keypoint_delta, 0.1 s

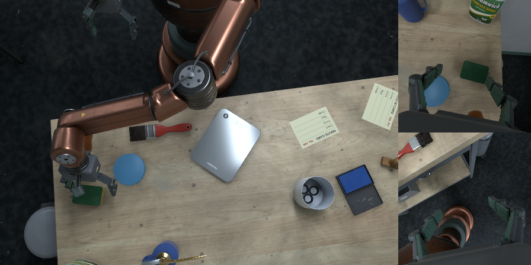R -296 1040 537, -3 96 -27, -99 0 10, 126. L -345 1068 14, -3 92 -40, -100 1 8, 119. Camera 1159, -1 98 18, 100 1 0

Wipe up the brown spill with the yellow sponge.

R500500500501500500500500500 L466501498497500508496503505
